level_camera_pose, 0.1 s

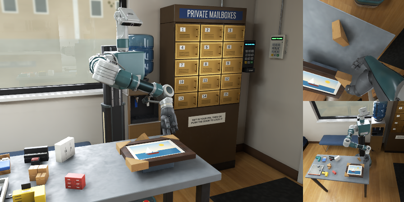R 76 408 1108, 10 25 -96, 5 96 26, 54, tips 15 12 125, 24 81 126, 6 81 125, -10 39 63, -21 39 58. Base. Camera 479, 0 23 97, 100 0 0
R519602527510525404505596526054t500500500i500500500m500500500r500500500l500500500 B500500500

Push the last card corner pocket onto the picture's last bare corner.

R516600529514536408515591538054r500500501l500500502
